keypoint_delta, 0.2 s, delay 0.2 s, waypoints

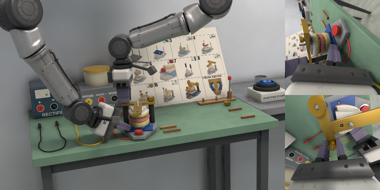R -84 384 1390, 0 100 0, -10 0 -99, 23. L -85 455 1312, 77 48 43, -41 88 -24, 0. Base. Camera 1337, -2 26 96, 100 6 0

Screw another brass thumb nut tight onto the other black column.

R500500500525500474477500527 L500502500499503499500504500 B500500500
